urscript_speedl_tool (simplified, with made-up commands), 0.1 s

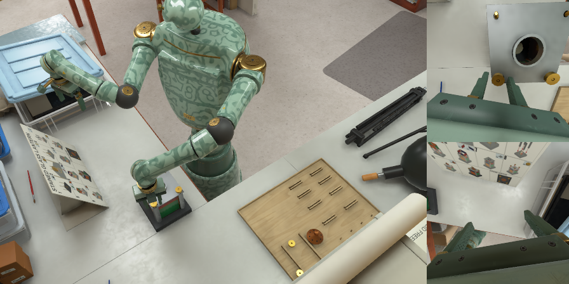R -611 1021 1065, 0 100 0, -87 0 50, 110. L -257 1185 681, 0 100 0, 94 0 33, 40. Base. Camera 2142, -2 77 64, 100 2 0

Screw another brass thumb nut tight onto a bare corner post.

right: speedl(in_tool([0.000, 0.000, 0.000, 0.00, 0.00, 0.00]), a=5)
right: rq_move(0)
left: speedl(in_tool([-0.001, -0.002, -0.037, 0.00, 0.00, 0.00]), a=5)
left: rq_move(162)
set_base([0.000, 0.000, 0.00])
